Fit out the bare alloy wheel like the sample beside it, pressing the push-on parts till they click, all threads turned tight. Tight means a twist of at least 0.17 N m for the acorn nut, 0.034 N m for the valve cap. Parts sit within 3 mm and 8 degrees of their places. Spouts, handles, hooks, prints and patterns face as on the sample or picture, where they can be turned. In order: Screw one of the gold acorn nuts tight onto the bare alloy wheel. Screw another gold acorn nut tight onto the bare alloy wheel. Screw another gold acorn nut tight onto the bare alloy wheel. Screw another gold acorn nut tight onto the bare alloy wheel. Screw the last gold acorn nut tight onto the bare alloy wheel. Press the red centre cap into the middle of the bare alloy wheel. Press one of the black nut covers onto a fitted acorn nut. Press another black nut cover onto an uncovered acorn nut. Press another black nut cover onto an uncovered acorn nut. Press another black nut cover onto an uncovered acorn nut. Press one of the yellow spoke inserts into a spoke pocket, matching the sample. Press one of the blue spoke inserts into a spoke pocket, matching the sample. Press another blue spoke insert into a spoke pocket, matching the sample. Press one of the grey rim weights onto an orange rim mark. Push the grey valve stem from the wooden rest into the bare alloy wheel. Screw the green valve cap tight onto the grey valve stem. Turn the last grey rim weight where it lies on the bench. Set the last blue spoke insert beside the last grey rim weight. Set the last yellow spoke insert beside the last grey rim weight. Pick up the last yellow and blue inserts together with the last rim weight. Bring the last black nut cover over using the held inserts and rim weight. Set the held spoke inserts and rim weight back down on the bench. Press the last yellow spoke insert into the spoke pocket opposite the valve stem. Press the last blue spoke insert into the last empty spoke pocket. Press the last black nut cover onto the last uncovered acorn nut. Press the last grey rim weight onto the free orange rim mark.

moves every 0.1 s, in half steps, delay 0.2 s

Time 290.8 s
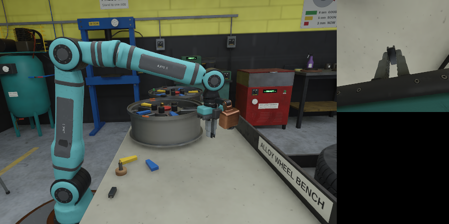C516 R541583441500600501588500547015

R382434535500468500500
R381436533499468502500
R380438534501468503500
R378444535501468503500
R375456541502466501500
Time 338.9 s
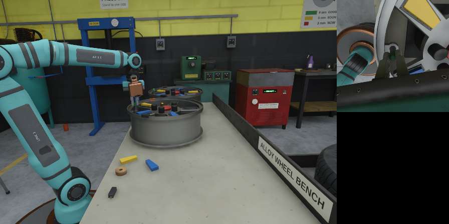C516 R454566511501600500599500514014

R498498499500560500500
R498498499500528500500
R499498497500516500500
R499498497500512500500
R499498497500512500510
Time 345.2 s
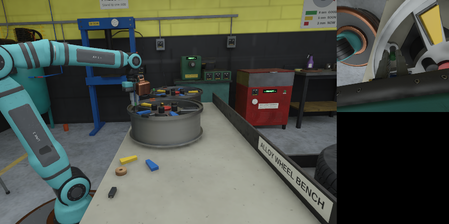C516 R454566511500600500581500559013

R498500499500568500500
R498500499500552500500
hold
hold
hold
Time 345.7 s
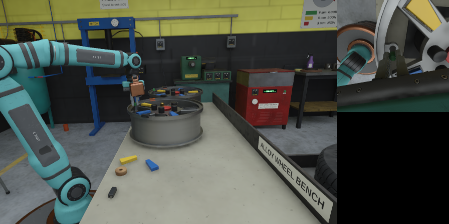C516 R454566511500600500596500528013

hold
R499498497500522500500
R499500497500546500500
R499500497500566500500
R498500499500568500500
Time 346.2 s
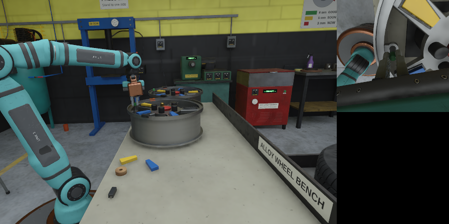C516 R454566511500600500598500520013

R498500499500550500500
hold
hold
hold
hold
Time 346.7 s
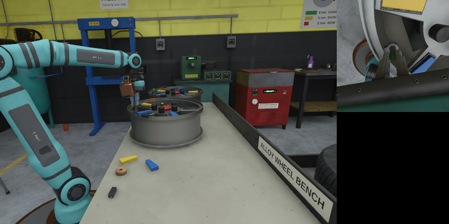C516 R454566511500600500598500480014

R499500497500500500510
hold
hold
R498498499
hold
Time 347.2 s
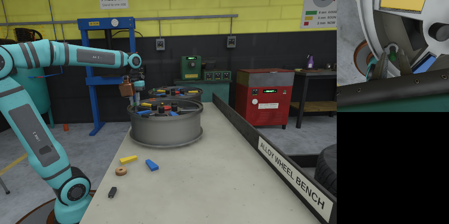C516 R454567511500600499598500479023

hold
R498480499
R499462497
R499444497
R499440497
R498446499
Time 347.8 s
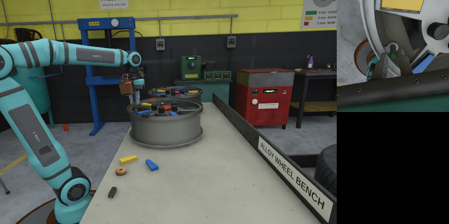C516 R454563511500600499598500479023

R498458499
hold
hold
hold
hold
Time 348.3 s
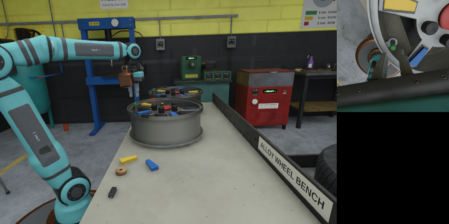C516 R454554511500600499598500479023

B503502500
B511507500
R500498500 B522515500
B534523500
R498498504500500500500 B544530500
B552534500
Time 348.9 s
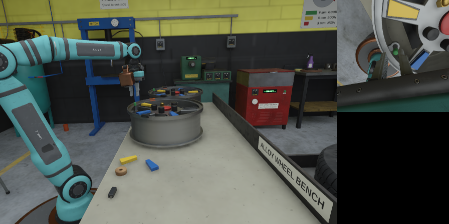C516 R454554517500600500598500479023

B555536499
B555536499
B552534500
B546531500
B538525500
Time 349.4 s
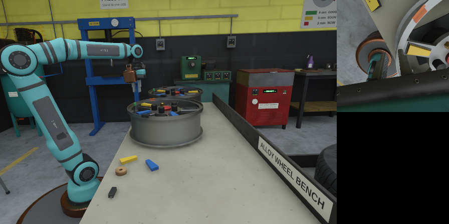C516 R452554549500600500598500479023

B527518500
B515510500
hold
hold
hold
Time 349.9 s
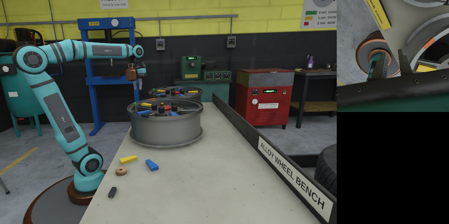C516 R451554567500600499598500479023

hold
hold
hold
R498498495
R500498478
R500498455
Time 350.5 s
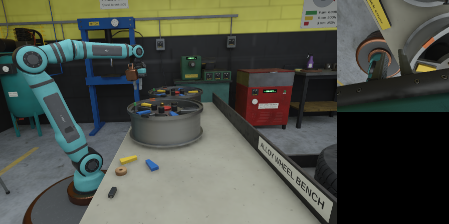C516 R451554566500600500598500479023

R499498421
R499498394
R499498372
R500498364500498500511
R501498358
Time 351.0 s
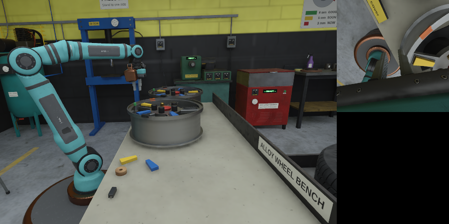C516 R451554558500600500598500479023

R501498358498496499500
R500498360
R500500364498496499500
R500498369498496499500
R501498371
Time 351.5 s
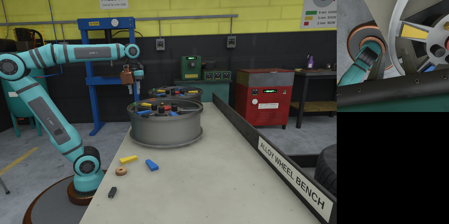C516 R451554527500600501598501481034

R500498373496496498500
R502500374
R500500373
R501504371497496501500
R502510369
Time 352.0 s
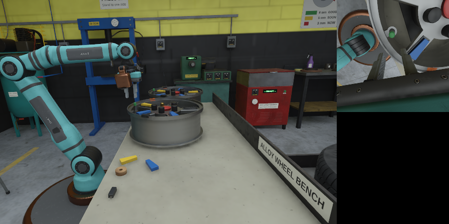C516 R451554501500600501599500483034

R502520365497496501500
R503530363497496501500
R501540362
R500548364498496499500
R502556365498496499500
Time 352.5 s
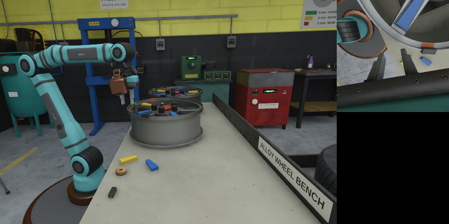C516 R452556477500600501599500486034

R501560367
R501562367497496501500
R500562369497496501500
R500562369497496501500
R502562369497496501500
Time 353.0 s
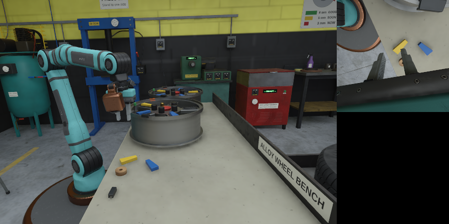C516 R452568447500600501599500489034

R502562369497496501500
R500562369498496499500
R500562369498496499500
R500562369
R501562371
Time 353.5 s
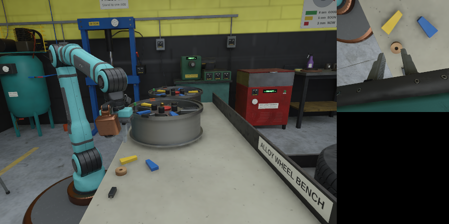C516 R452581420500600501600500492034

R500560377
R500552391
R501544409
R500532433
R499522453
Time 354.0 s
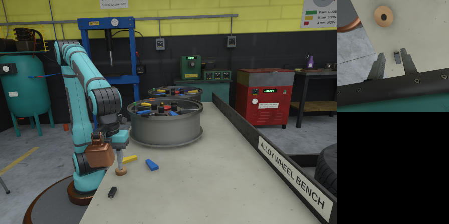C516 R453594395500600501600500493034

R499510475
R499504488500498500500
hold
hold
hold
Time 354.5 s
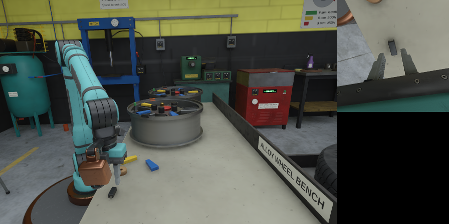C516 R453599385500600500600500493034

hold
hold
R499498502
R498498504
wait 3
R500514500
R499530502497500501500
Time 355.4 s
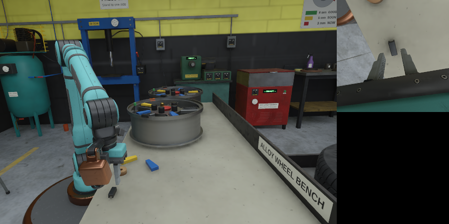C516 R453599385500600501600500493034

R499544502
R497544501
R498536499
R498526499
hold
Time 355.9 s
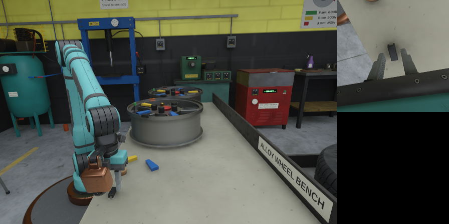C516 R453605385500600500600500493034

R499504502
hold
R499500502500500500465
hold
hold
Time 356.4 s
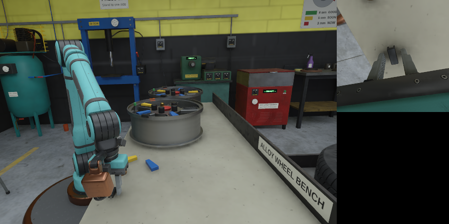C516 R453608385500600500600500493033

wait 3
R496482500
R494466499
R493460501500488500500
R493468501500474500500
R495482502500446500500
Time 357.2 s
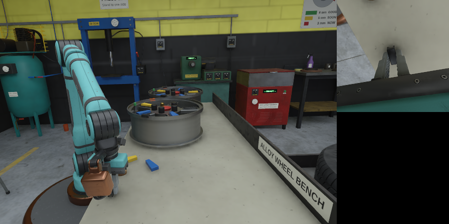C516 R453606385500600500600500493015

R496490500500422500500
R496492500501404498500
R496494500501396498500
R495496502501396498500
R495498502500396500500
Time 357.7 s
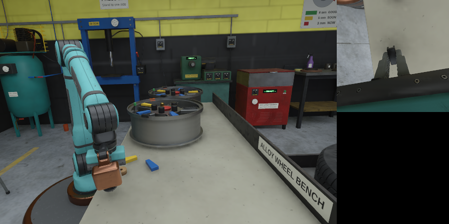C516 R452602385500600499594501533015

R497500501500396500500
R497502501500396500500
R497502501500406500500
R497502501500422500500
R497504501500448500500
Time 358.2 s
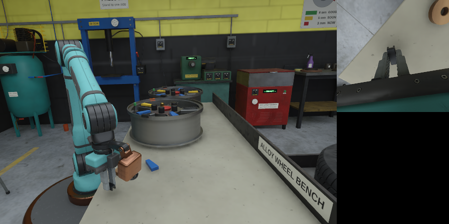C516 R451602385500600500552500585015

R500506500500470500500
R500504500500486500500
hold
R497498501
hold
